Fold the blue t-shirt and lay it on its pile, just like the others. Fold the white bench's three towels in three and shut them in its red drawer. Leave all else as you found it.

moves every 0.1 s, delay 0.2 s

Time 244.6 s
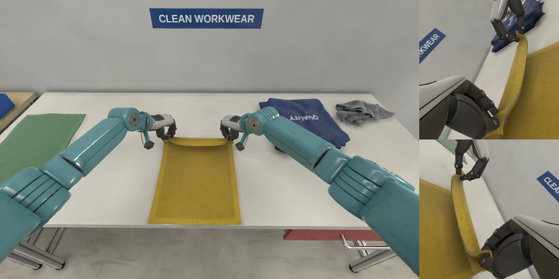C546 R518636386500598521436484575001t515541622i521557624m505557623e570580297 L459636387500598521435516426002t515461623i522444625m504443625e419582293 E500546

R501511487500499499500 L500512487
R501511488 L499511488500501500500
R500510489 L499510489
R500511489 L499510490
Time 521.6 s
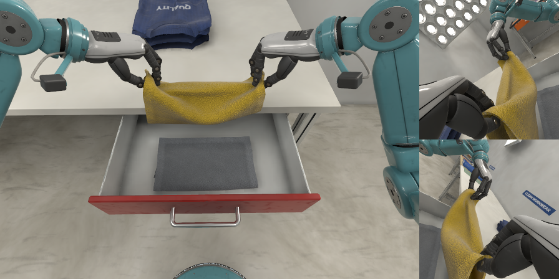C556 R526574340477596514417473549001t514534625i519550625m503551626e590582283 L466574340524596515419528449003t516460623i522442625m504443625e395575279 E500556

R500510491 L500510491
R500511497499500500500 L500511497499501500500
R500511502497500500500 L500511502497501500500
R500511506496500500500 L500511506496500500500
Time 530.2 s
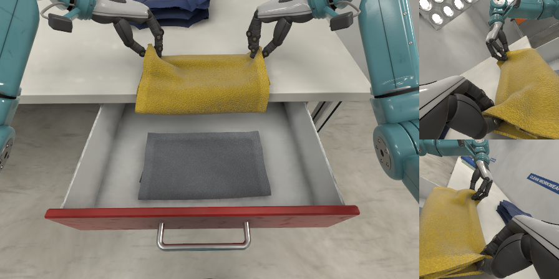C556 R526569360476597502416478550001t514534625i519550625m503551626e580567294 L466569359524597503417522448003t516461623i522442625m504443625e409564291 E500556

R500502502 L500502502
R500502503 L500502503
R500502505 L500502505
R500503506500499500500 L500503506
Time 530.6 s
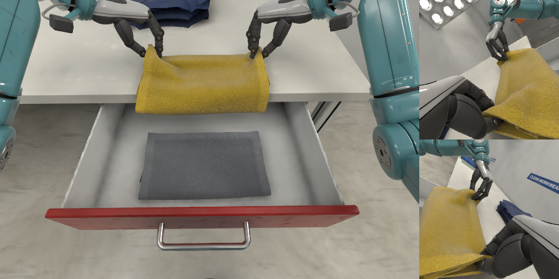C556 R526569360476597502416478550001t514534625i519550625m503551626e580567294 L466569360524597503417522448003t516461623i522442625m504443625e409564291 E500556

R500503508 L500504507500501500500
R500504509500499500500 L500504509
R501504509 L499503510500501501500
R500504509500499499500 L499503510499501501500
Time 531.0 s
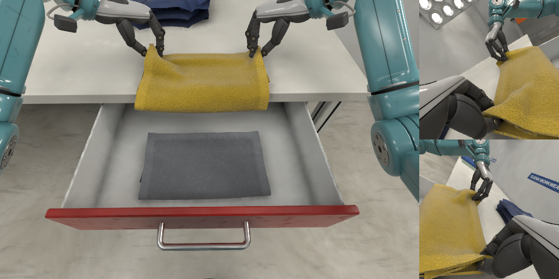C556 R526570363476597501416478549001t514534625i519550625m503551626e578565295 L466570362524597502417522449003t516461623i522442625m504443625e410563292 E500556

R500502509500499499500 L500503508499501501500
R500502508500499499500 L500503507
R501502506 L499502506500501501500
R500502504 L499501504
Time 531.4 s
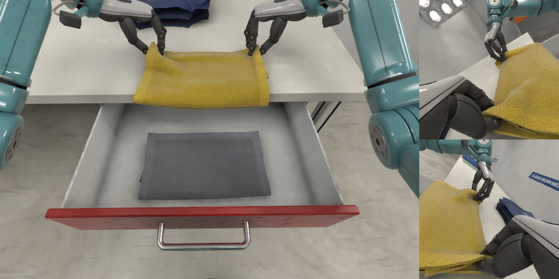C556 R526572367477597501415479548001t514534625i519550625m503551626e576562297 L465572366523597501416521450003t516461623i522442625m504443625e414560295 E500556

hold
Ri501488495
hold
L500501501
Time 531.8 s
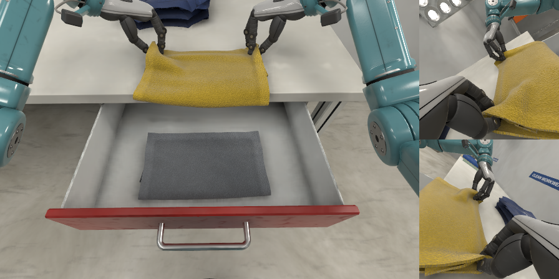C556 R526572368477597501415480548001t514534625i519550625m503551626e575561297 L465572367523597501416520450003t516461623i522442625m504443625e415559296 E500556

hold
R500500500500499500500 L500500500
hold
hold
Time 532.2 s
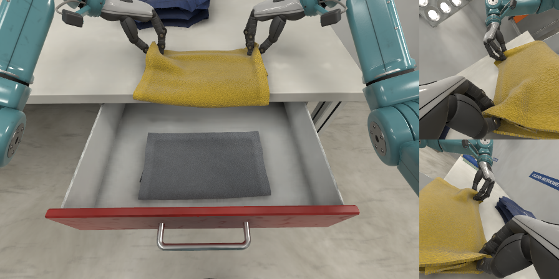C556 R526572368477597501414480547001t515535625i522550626m503551626e575561297 L465572367523597501416520450003t516461623i522442625m504443625e415559296 E500556

hold
E500497
E500481
E500458
E500442
E500446
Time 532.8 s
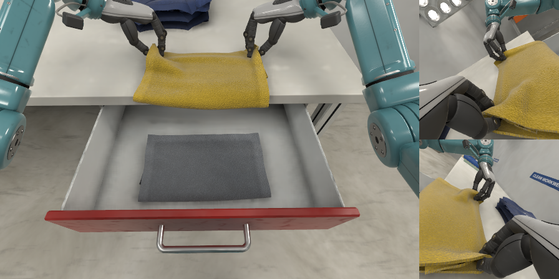C554 R526573367477597501414480547001t515535625i522550626m503551626e575561297 L465573367523597501416520450003t516461623i522442625m504443625e415560295 E500554

hold
hold
hold
hold
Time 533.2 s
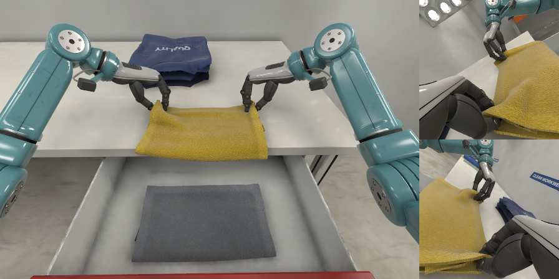C543 R526576365477597501414480547001t515535625i522550626m503551626e575565294 L465576364523597501416520450003t516461623i522442625m504443625e415563292 E500542

hold
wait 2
R502501500t502519493i498489495m501494497 L498500499501500500500t500490497i499509497
R504501499501500500500t501514496i499494498m501497498 L496500499502500500500t500496498i499505498m500501499
R505500498t500502498i500506500m501506499 L495500499t499507501i499496500m500494501
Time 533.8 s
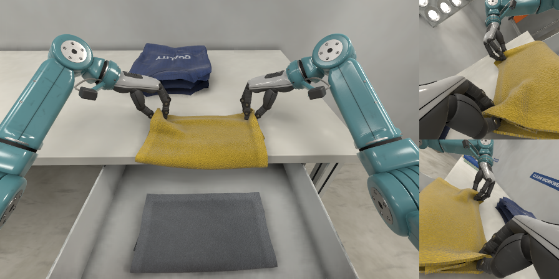C541 R526576365477597501414480547001t515535625i522550626m503551626e575565294 L465576364523597501416520450003t516461623i522442625m504443625e415563292 E500541

R505500499t500503499i500504499m501503499 L495500499i500497500m500496501
R506500499t501498499i500510499m500508499 L495500498t499513501i500492500m500491500
R505500499t501500500i500506499m500504500 L496500498t499507501i500497500m500498500
R505500499t500494500i500510499m500509500 L496500498t500508500i500492499m500494500
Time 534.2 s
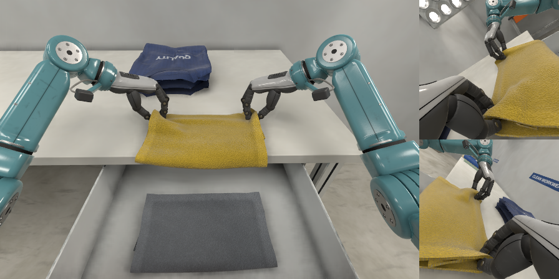C541 R528576364477597501414479547005t515536624i521556625m504556625e576566293 L463576364523597503416521451014t516466624i521438626m504438625e413564291 E500541

R504500499t500497500i500504500m500503500 L496500499t500502500i500498500m500498500
R504499498t500492500i500506501m500507500 L496500499t500506500i500494500m500493500
R504499498t500497500i500501501m500502500 L496500499t500502500i500499500m500497500
R504499499t500492500i500506500m500507500 L495500499t500506500i500494500m500493500
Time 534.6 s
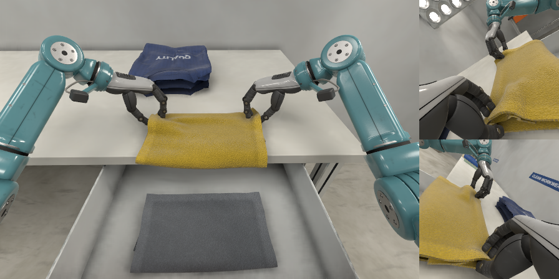C541 R530576364477597501414479547019t515531624i521565625m504564625e578566293 L461576363523597503416521451029t515475624i521431625m504432625e412565291 E500541

R504500499t500498500i500501500m500501500 L495500499t500502500i500498500m500498500
R505500499t500493500i500506500m500506500 L495499498t500506500i500494500m500494500
R505500499t500491500i500508500m500509500 L496499498t500505500
R504499499501499499500i500508500 L497499499500501500500
